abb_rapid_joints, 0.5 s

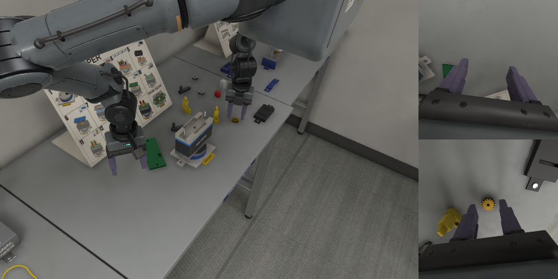R joints 51 44 -123 103 -32 -39 25, 206 -232 34, 0 0 -100, -92 -38 0, 40. L joints 67 49 -121 111 -47 -29 109, 293 255 123, 0 0 -100, 58 82 0, 70. Torso joints 647. Base. Camera -190 706 858, 34 -64 -69, -84 -54 8
T_ROB_R: MoveAbsJ [50.8,43.6,-123.0,103.4,-32.2,-38.9,24.7], vmax, fine, tool0;
T_ROB_R: g_MoveTo 39.8;
T_ROB_L: MoveAbsJ [67.3,49.4,-121.0,110.7,-47.2,-29.4,108.7], vmax, fine, tool0;
T_ROB_L: g_MoveTo 70.2;
Set_torso [647.4];
Set_base [0.0,0.0,0.0];

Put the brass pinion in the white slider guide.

T_ROB_R: MoveAbsJ [48.9,41.8,-123.2,99.4,-29.8,-37.6,23.0], vmax, fine, tool0;
Set_base [0.1,0.0,0.0];
